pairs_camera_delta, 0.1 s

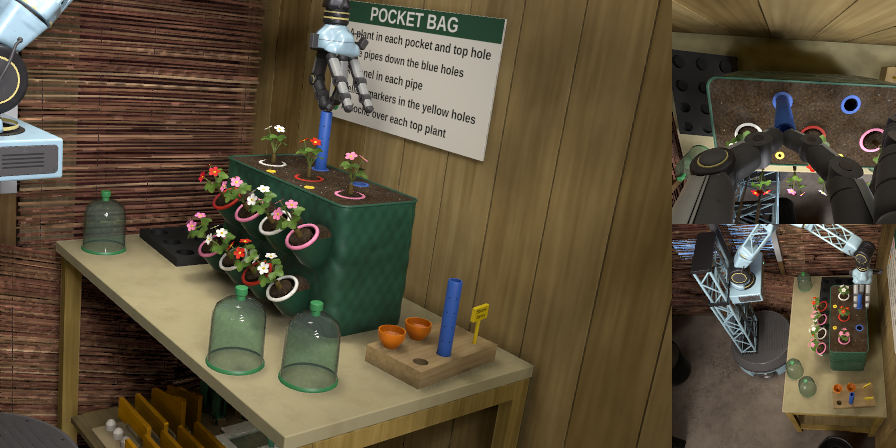R -19 -287 1890, -11 96 26, 61 27 -75, 0, tips 0 -12 176, 30 114 166, 0 7 178, -30 115 165. Camera 682, 11 -96 -27

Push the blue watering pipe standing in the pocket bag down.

position x=-2 y=+15 z=+5 grip=+1 thumb thumb_x=+0 thumb_y=+2 thumb_z=-1 index index_x=+0 index_y=+4 index_z=-3 middle middle_x=+0 middle_y=-5 middle_z=-2 ring ring_x=+0 ring_y=+2 ring_z=-2
